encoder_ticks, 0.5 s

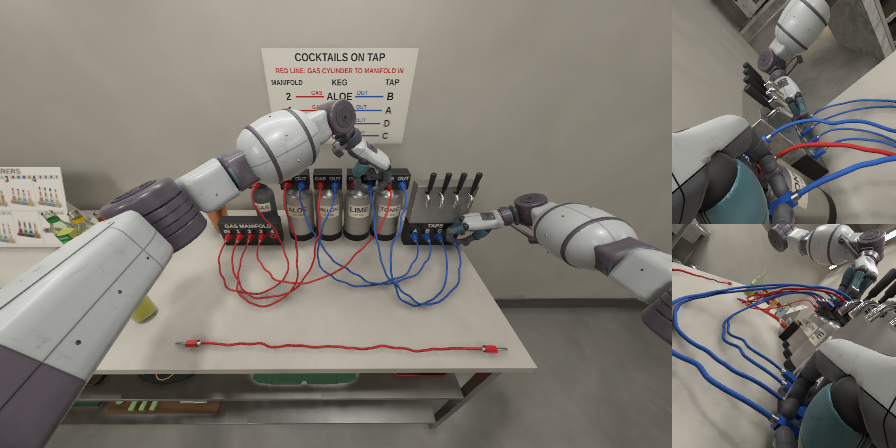R joints 86 50 -71 47 142 -79 -109, 811 -430 47, 19 40 -90, 1 91 41, 2, tips 25 41 134, 28 70 136, 9 56 79. L joints 102 17 -69 71 90 -68 -40, 842 -114 245, 17 1 -99, -6 100 0, 1, tips 25 -40 134, 28 -69 137, 9 -55 79. Torso joints 489. Base. Head 0 38. Camera 197 0 606, 79 0 -61, 0 -100 0
3029,2616,1237,2582,3666,1145,805,2,25,41,134,28,70,136,9,56,79,3212,2236,1262,2858,3071,1269,1598,1,25,-40,134,28,-69,137,9,-55,79,489,0,0,2048,2047,2480

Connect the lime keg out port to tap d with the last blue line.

2897,2691,1375,2750,3671,1353,697,0,27,61,124,31,52,124,9,56,78,3194,2289,1231,2988,2911,1407,1611,0,27,-61,123,32,-49,124,9,-55,79,490,0,0,2048,2048,2480
